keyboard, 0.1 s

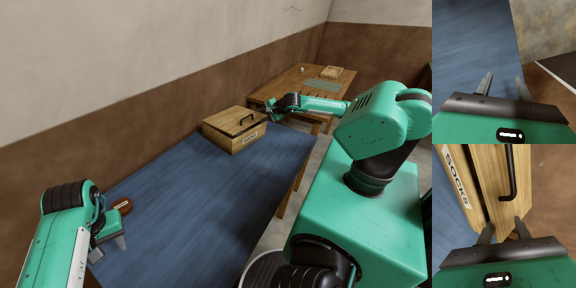R 235 535 954, -51 65 57, -43 -76 49, 48. L -276 520 237, 1 100 1, -89 2 -45, 50. Base. Camera 1473, -1 61 80, 100 1 0

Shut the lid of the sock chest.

R> d1 f1 s1 z3
